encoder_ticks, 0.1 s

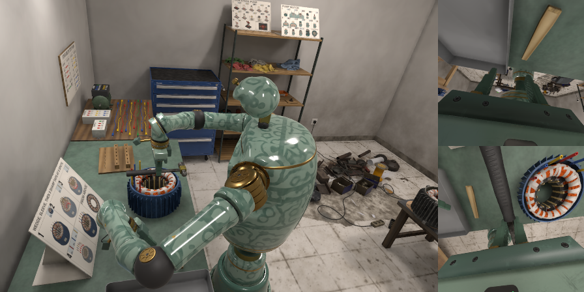R joints 84 6 -73 93 128 -134 101, 420 29 1103, 3 1 -100, 54 -84 1, 14. L joints 64 60 -78 101 144 -119 104, 321 287 961, -56 -20 -81, 39 -92 -3, 60. Torso joints 400. Base. Camera 19 885 1772, 17 -86 -49, -96 -25 11
3006,2117,1221,3111,3509,524,3198,14,2780,2726,1155,3201,3691,694,3235,60,400,0,0,2048

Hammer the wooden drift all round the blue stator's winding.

2943,2052,1202,3096,3435,538,3223,0,2805,2796,1152,3236,3744,655,3232,60,400,0,0,2048
